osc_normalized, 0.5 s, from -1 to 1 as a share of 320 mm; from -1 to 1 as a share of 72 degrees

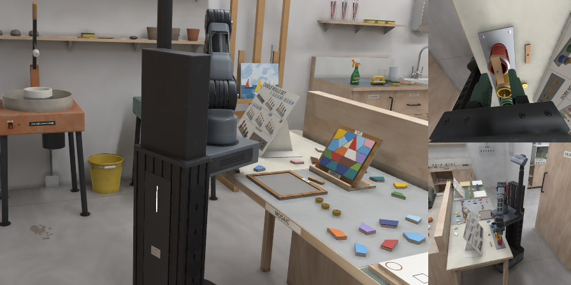R 371 350 1007, 0 0 -100, 93 -38 0, 32. Base. Camera -1174 -1083 1426, 72 64 -27, 67 -74 5

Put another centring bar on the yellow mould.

[0.167, -0.136, -0.116, 0.002, 0.002, 0.016, 0.31, 0.000, 0.000, 0.000]
